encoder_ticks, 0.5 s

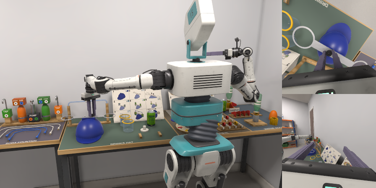R joints 27 46 42 133 -67 83 4, 350 -234 552, 58 81 -7, 81 -58 -7, 128. L joints 72 66 -71 59 -98 88 -157, 482 579 143, 0 0 -100, -51 86 0, 25. Torso joints 387. Base. Camera -1085 631 693, 93 -25 -26, -26 -97 -1
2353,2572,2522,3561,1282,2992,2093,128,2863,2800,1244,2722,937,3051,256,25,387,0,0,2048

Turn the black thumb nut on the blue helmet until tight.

2353,2572,2522,3561,1282,2992,2093,128,2863,2800,1244,2722,937,3051,226,40,387,0,0,2048
